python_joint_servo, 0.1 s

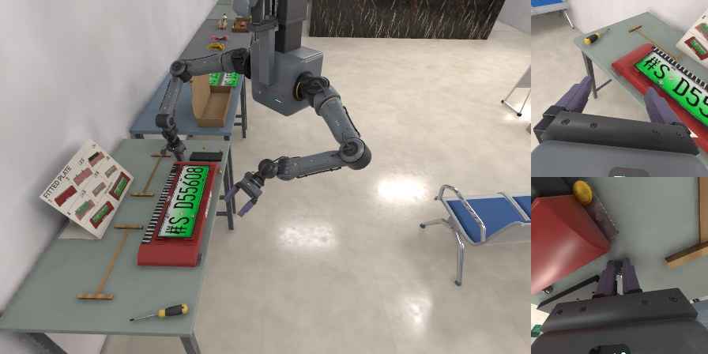R joints 75 54 -116 84 -61 -4 -83, 399 -420 12, -16 -7 -98, 41 -91 0, 15. L joints 63 65 -106 124 18 -52 -101, 515 238 196, 84 -9 -53, -10 -99 1, 94. Torso joints 547. Base. Camera 1020 943 1100, -53 -54 -66, -72 69 1
right.servo_j([1.304, 0.943, -2.024, 1.472, -1.064, -0.075, -1.441])
right.gripper.move(0.015)
left.servo_j([1.094, 1.142, -1.857, 2.163, 0.308, -0.915, -1.762])
left.gripper.move(0.094)
torso.move(0.547)
base.move(0.000, 0.000, 0.000)

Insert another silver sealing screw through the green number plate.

right.servo_j([1.332, 0.981, -2.011, 1.533, -1.083, -0.094, -1.418])
right.gripper.move(0.000)
left.servo_j([1.094, 1.141, -1.858, 2.164, 0.309, -0.915, -1.763])
